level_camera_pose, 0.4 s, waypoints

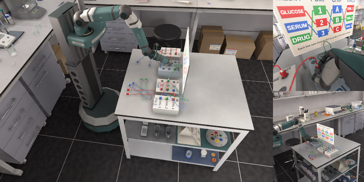R 239 1095 1255, 64 63 44, 57 0 -82, 2, tips 19 34 106, 18 57 108, 7 45 63. Base. Camera 1173, -4 76 65, 100 5 0
R560774564564563544557500418002t500500500i500500500m500500500 B500500500

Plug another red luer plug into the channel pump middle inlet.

R559774564563564545557501418000t500513494i504484489
